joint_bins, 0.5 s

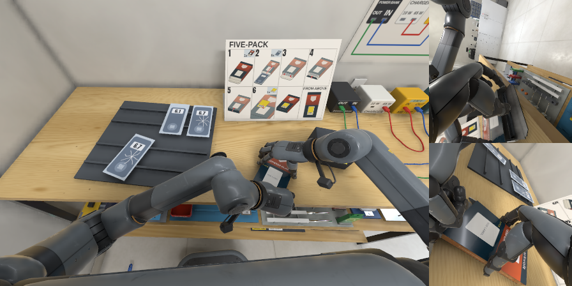R joints -17 55 6 124 -105 65 142, 393 -233 26, 6 -4 -100, 60 80 0, 96, tips 17 -13 122, 29 102 125, 6 100 125, -17 99 121. L joints 26 18 -58 117 -142 59 129, 292 -198 22, 49 -30 -82, 44 90 -7, 18, tips 17 -20 124, 26 -73 124, 6 -36 73, -12 -33 68. Torso joints 637. Base. Head -4 53. Camera 124 -6 533, 60 -4 -80, -7 -100 0

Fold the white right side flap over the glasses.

128 128 128 127 128 128 128 220 127 128 128 128 128 128 128 128 128 127 129 128 130 135 134 126 140 124 119 47 128 128 128 128 127 128 128 128 128 128 128 128 128 128 128 128 128 128
